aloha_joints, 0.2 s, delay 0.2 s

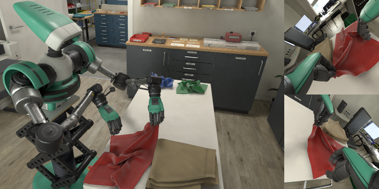R joints 72 34 -80 132 30 -113 104, 403 -59 861, 3 0 -100, 93 -36 3, 30, tips 15 24 125, 21 69 125, 4 69 125, -13 70 121, -27 72 109. L joints 60 19 -37 84 63 -81 -33, 581 32 884, 6 0 -100, -33 94 -2, 0, tips 13 -39 125, 21 -50 126, 4 -51 126, -13 -47 122, -28 -49 109. Torso joints 207. Base. Camera 801 -826 1520, -28 84 -47, 95 32 2
[1.048, 0.334, -0.653, 1.468, 1.094, -1.416, -0.569, 0.00, 0.013, -0.039, 0.125, 0.021, -0.050, 0.126, 0.004, -0.051, 0.126, -0.013, -0.047, 0.122, -0.028, -0.049, 0.109, 1.256, 0.597, -1.400, 2.305, 0.531, -1.972, 1.807, 0.31, 0.015, 0.024, 0.125, 0.021, 0.069, 0.125, 0.004, 0.069, 0.125, -0.013, 0.070, 0.121, -0.027, 0.072, 0.109, 0.207, 0.000, 0.000, 0.000]

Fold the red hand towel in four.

[1.048, 0.334, -0.652, 1.469, 1.095, -1.416, -0.568, 0.00, 0.020, -0.076, 0.107, 0.019, -0.031, 0.116, 0.005, -0.041, 0.120, -0.013, -0.047, 0.122, -0.028, -0.049, 0.109, 1.200, 0.524, -1.470, 2.228, 0.440, -1.954, 1.859, 0.31, 0.015, 0.024, 0.125, 0.021, 0.069, 0.125, 0.004, 0.069, 0.125, -0.013, 0.070, 0.121, -0.027, 0.072, 0.109, 0.206, 0.000, 0.000, 0.000]
